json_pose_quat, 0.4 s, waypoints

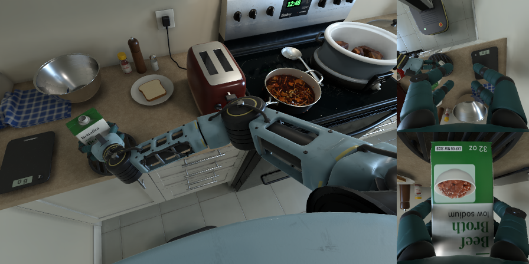R 510 201 120, 78 45 -42, -50 87 0, 79, tips 19 -48 131, 19 47 131, -19 47 131, -19 -48 132. L 430 374 327, -1 0 -100, 24 97 0, 34, tips 19 25 131, 19 -25 131, -19 -25 131, -19 25 131. Camera 120 -17 644, 51 -16 -85, -30 -96 0
{"right": {"position": [0.510, 0.201, 0.120], "rotation": [0.519, -0.217, 0.815, 0.139], "gripper": 0.079, "thumb": [0.019, -0.048, 0.131], "index": [0.019, 0.047, 0.131], "middle": [-0.019, 0.047, 0.131], "ring": [-0.019, -0.048, 0.132]}, "left": {"position": [0.430, 0.374, 0.327], "rotation": [0.003, -0.120, -0.993, -0.001], "gripper": 0.034, "thumb": [0.019, 0.025, 0.131], "index": [0.019, -0.025, 0.131], "middle": [-0.019, -0.025, 0.131], "ring": [-0.019, 0.025, 0.131]}}

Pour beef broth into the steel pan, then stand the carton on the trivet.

{"right": {"position": [0.510, 0.201, 0.114], "gripper": 0.064, "thumb": [0.019, -0.010, 0.125], "index": [0.019, -0.013, 0.109], "middle": [-0.019, -0.013, 0.108], "ring": [-0.019, 0.011, 0.113]}, "left": {"rotation": [0.003, -0.120, -0.993, -0.002]}}
